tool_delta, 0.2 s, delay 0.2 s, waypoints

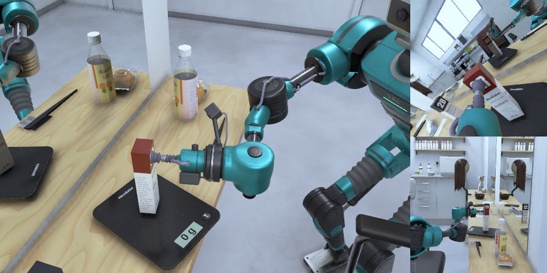R -93 442 492, -99 0 10, 9 47 88, 0. Camera 605, 1 62 78, 100 -1 0

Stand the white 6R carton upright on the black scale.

R498501500500500500500
